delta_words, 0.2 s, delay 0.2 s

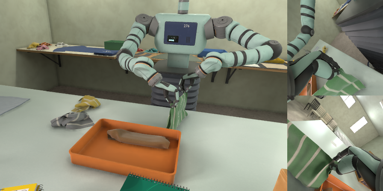R 133 325 720, 22 97 -11, 87 -24 -42, 0, tips 15 38 102, 18 48 105, 2 40 103. L 228 327 914, -8 100 4, 90 9 -44, 0, tips 11 -37 103, 17 -46 105, 1 -47 104. Base. Camera 470, 1 37 93, 100 -3 0

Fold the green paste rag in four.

R left 30 down 28 away 14 tipnear 3 tipright 5t503528482i498477488m502494497 L left 29 down 28 away 13 tipnear 3 tipright 5t507470481i499522488m502511494 B500500500
